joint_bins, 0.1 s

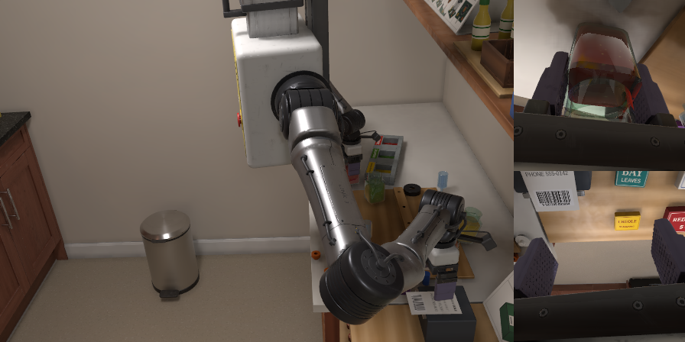R joints -4 72 -26 136 56 -84 51, 280 -351 1067, 0 0 -100, 0 -100 0, 94. L joints 34 75 -88 112 50 -50 58, 278 415 918, 0 0 -100, 10 -100 0, 56. Torso joints 643. Base. Camera -105 -1217 1861, 3 87 -49, 99 -8 -8

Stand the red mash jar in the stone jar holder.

128 128 128 128 128 128 128 255 134 133 131 128 139 125 112 130 128 128 128 128
